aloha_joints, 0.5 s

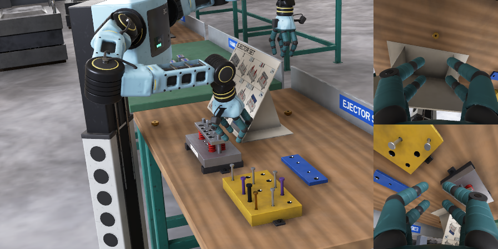R joints 41 75 -54 125 -95 69 56, 389 -219 970, 6 34 -94, -98 21 1, 23, tips 18 -20 131, 19 19 131, -19 19 131, -19 -19 131. L joints 99 70 -96 98 -82 94 -22, 459 358 1071, -7 -5 -100, 65 -76 0, 36, tips 19 26 131, 19 -26 131, -19 -26 131, -19 26 131. Torso joints 777. Base. Camera 702 -1615 1521, -29 90 -34, 96 28 -8
[1.729, 1.225, -1.683, 1.705, -1.435, 1.632, -0.381, 0.32, 0.019, 0.026, 0.131, 0.019, -0.026, 0.131, -0.019, -0.026, 0.131, -0.019, 0.026, 0.131, 0.709, 1.309, -0.948, 2.175, -1.656, 1.208, 0.977, 0.20, 0.018, -0.020, 0.131, 0.019, 0.019, 0.131, -0.019, 0.019, 0.131, -0.019, -0.019, 0.131, 0.777, 0.000, 0.000, 0.000]

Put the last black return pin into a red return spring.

[1.729, 1.224, -1.683, 1.705, -1.436, 1.633, -0.381, 0.32, 0.019, 0.026, 0.132, 0.019, -0.026, 0.131, -0.019, -0.026, 0.132, -0.019, 0.026, 0.131, 0.663, 1.416, -0.901, 1.809, -1.566, 1.066, 1.031, 0.20, 0.018, -0.019, 0.131, 0.019, 0.019, 0.131, -0.019, 0.020, 0.131, -0.019, -0.019, 0.131, 0.777, 0.000, 0.000, 0.000]
